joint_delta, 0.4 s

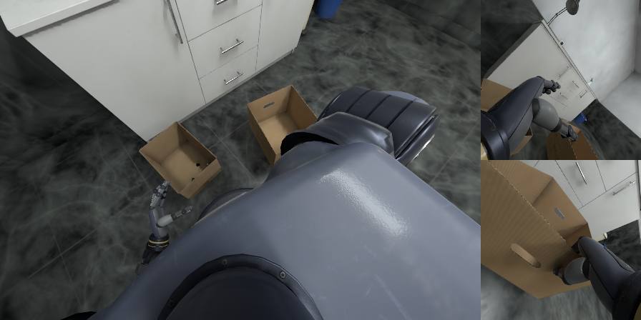R joints -20 63 -63 61 102 45 -16, 168 -615 278, 14 -29 -95, 97 -17 19, 0, tips 16 37 124, 22 49 125, 7 49 123, -13 49 121, -25 51 109. L joints -32 26 -19 103 -22 44 112, 290 74 551, 9 -99 7, -96 -11 -24, 96, tips 15 12 123, 21 -106 124, 4 -106 125, -13 -107 122, -28 -104 102. Torso joints 411. Camera 93 -37 1096, 28 -23 -93, -64 -77 0

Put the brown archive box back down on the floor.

R517333508303479539605500t505537480i497480490m498490494r501496498l501497499 L500500500499500501500500
